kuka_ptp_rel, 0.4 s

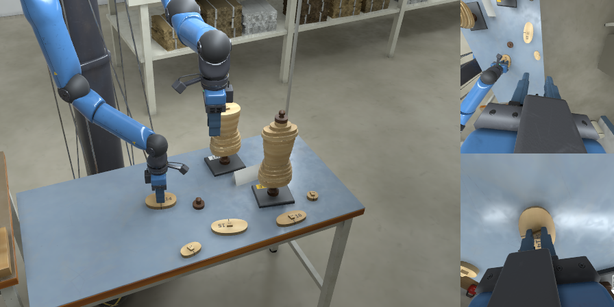R joints -24 5 67 0 -71 150, 405 -74 26, 0 0 -100, -81 59 0, 17. L joints -26 69 36 0 -105 79, 680 -77 468, 0 0 -100, 80 -60 0, 34. Torso joints 821. Base. Camera 1420 -757 1166, -56 56 -62, 69 72 3

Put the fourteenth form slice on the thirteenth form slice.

R: PTP_REL {A1 -0.17, A2 -1.17, A3 4.25, A4 -0.11, A5 -2.89, A6 -0.79}
R: GRIP(0.2)
L: PTP_REL {A1 -0.05, A2 -0.41, A3 0.98, A4 -0.03, A5 -0.53, A6 0.04}
